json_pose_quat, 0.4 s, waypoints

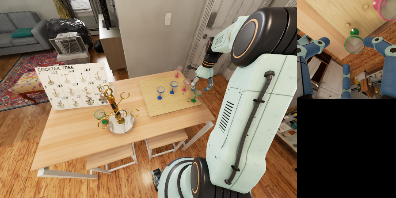R 420 -253 1057, -11 4 -99, 23 -97 -7, 75, tips 0 -46 146, 39 23 146, -40 23 146. Base. Head -16 52. Camera 43 189 1550, 59 -17 -79, -27 -96 0
{"arm": {"position": [0.420, -0.253, 1.057], "rotation": [0.029, -0.991, -0.119, 0.052], "gripper": 0.075, "thumb": [0.000, -0.046, 0.146], "index": [0.039, 0.023, 0.146], "middle": [-0.040, 0.023, 0.146]}, "base": [0.000, 0.000, 0.000], "head": [-0.278, 0.908]}

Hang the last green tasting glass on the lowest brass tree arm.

{"arm": {"position": [0.420, -0.279, 1.041], "rotation": [0.023, -0.995, -0.085, 0.053], "gripper": 0.076, "index": [0.040, 0.023, 0.146]}}
